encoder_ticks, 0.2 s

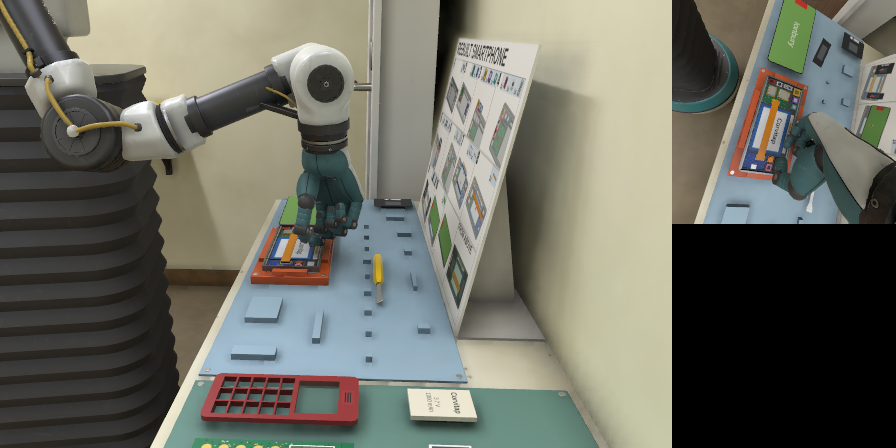R joints 20 17 91 23 -108 -58, 427 -349 856, -25 -44 -86, 42 75 -51, 6, tips 17 32 107, 18 63 108, 6 43 74, -10 40 66, -21 39 60. Torso joints 398. Base. Camera 375 -1029 1132, 12 93 -34, 99 -13 0
2281,2241,3086,2310,821,1387,6,17,32,107,18,63,108,6,43,74,-10,40,66,-21,39,60,398,0,0,2048

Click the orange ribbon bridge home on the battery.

2246,2302,3127,2472,888,1434,7,18,32,107,18,62,108,6,44,74,-10,40,66,-21,39,60,398,0,0,2048
